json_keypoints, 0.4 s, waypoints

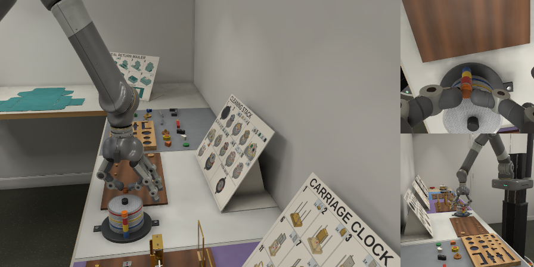R 475 -99 91, 0 0 -100, 80 -60 0, 9, tips 0 -18 157, 30 95 176, 0 14 159, -30 95 177. Base. Camera 188 -901 613, 52 76 -38, 83 -56 2
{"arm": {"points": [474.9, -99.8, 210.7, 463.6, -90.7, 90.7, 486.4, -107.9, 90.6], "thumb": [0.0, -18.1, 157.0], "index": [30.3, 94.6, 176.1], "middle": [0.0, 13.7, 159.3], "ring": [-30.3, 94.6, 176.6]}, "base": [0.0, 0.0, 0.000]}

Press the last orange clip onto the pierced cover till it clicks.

{"arm": {"points": [475.0, -99.7, 214.6, 467.0, -93.3, 94.6, 483.0, -105.3, 94.5], "thumb": [0.0, -14.9, 156.8], "index": [30.3, 94.2, 176.3], "middle": [0.0, 9.5, 158.3], "ring": [-30.3, 94.5, 176.7]}, "base": [0.2, 0.0, 0.000]}
